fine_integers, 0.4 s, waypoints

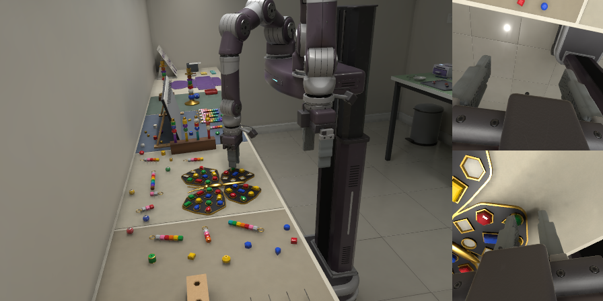R 309 45 29, 0 0 -100, -47 -88 0, 29. L 162 492 241, 0 0 -100, 0 -100 0, 94. Base. Camera 470 1239 599, -10 -91 -40, -99 14 -6
30909,4495,2915,30458,-7587,-16,2872,16221,49167,24070,31392,-7,0,9400,0,0,0

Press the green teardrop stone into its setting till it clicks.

30775,3069,5362,30128,-7638,-246,2572,16257,49194,24031,31381,-7,-11,9400,-5,-6,0
